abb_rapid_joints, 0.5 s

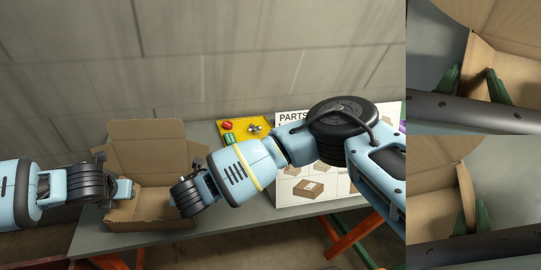R joints 114 12 -120 103 48 -72 115, 514 -40 26, 55 -7 -83, -13 -99 0, 9. L joints 110 41 -109 110 52 -62 76, 536 171 51, 45 -5 -89, -12 -99 0, 47. Torso joints 433. Base. Head -10 40. Camera 183 -15 553, 76 -13 -64, -17 -98 0
T_ROB_R: MoveAbsJ [113.6,11.7,-119.7,103.1,47.6,-71.7,115.2], vmax, fine, tool0;
T_ROB_R: g_MoveTo 9.1;
T_ROB_L: MoveAbsJ [110.1,40.6,-108.7,110.3,52.3,-62.4,75.9], vmax, fine, tool0;
T_ROB_L: g_MoveTo 47.2;
Set_torso [432.6];
Set_base [0.0,0.0,0.0];
Set_head [-10.0,40.0];

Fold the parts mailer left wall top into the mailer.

T_ROB_R: MoveAbsJ [113.3,11.2,-120.4,103.0,45.8,-72.1,116.2], vmax, fine, tool0;
T_ROB_R: g_MoveTo 0.0;
T_ROB_L: MoveAbsJ [105.8,43.3,-109.5,112.0,37.7,-59.2,82.3], vmax, fine, tool0;
T_ROB_L: g_MoveTo 0.0;
Set_head [-9.9,40.0];
